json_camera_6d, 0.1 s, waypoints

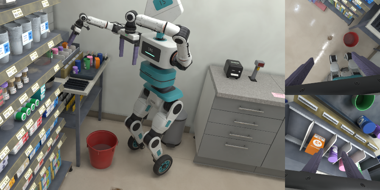R -636 -445 2141, -54 79 29, 31 51 -80, 62. L -93 -224 1534, -12 86 49, -62 -45 64, 128. Base. Camera 952, 12 -86 -49
{"right": {"position": [-0.636, -0.445, 2.141], "rotation": [0.782, 0.347, 0.518, 0.308, 0.507, -0.805], "gripper": 0.062}, "left": {"position": [-0.093, -0.224, 1.534], "rotation": [-0.776, 0.228, -0.587, -0.619, -0.453, 0.642], "gripper": 0.128}, "base": [0.000, 0.000, 0.000]}

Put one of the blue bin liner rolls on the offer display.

{"right": {"position": [-0.606, -0.412, 2.125], "rotation": [0.684, 0.267, 0.679, 0.519, 0.476, -0.710], "gripper": 0.062}, "left": {"position": [-0.093, -0.224, 1.534], "rotation": [-0.776, 0.228, -0.588, -0.619, -0.452, 0.642], "gripper": 0.128}, "base": [0.000, 0.000, 0.000]}
